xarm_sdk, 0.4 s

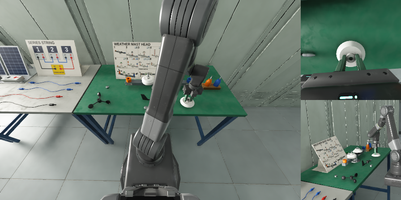R 368 -270 45, 0 0 -100, -1 -100 0, 29. Base. Head 0 50. Camera -92 -1 588, 64 0 -77, 0 -100 0
arm.set_servo_cartesian([368.4, -269.7, 44.9, -179.9, 0.1, -0.8])
arm.set_gripper_position(220)
base.move(0.0, 0.0, 0.0)
head.move(0.0, 49.9)

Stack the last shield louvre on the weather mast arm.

arm.set_servo_cartesian([386.2, -239.9, 120.2, -179.9, 0.1, -0.8])
arm.set_gripper_position(0)
